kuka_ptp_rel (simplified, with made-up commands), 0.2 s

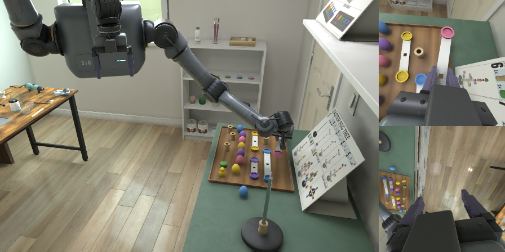R joints 149 3 -108 112 -50 49 -153, 316 56 522, 0 0 -100, 0 -100 0, 94. L joints -3 38 21 57 57 -91 60, 158 780 93, -54 34 -77, 53 84 0, 28. Torso joints 688. Base. Camera 1252 144 816, -87 14 -48, 17 99 -1

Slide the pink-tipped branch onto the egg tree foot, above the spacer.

R: PTP_REL {A1 -0.01, A2 -0.04, A3 0.00, A4 -0.06, A5 0.01, A6 -0.01, A7 0.00}
L: PTP_REL {A1 -4.43, A2 0.29, A3 -1.69, A4 8.81, A5 1.17, A6 -1.54, A7 -4.14}
L: GRIP(13.4)
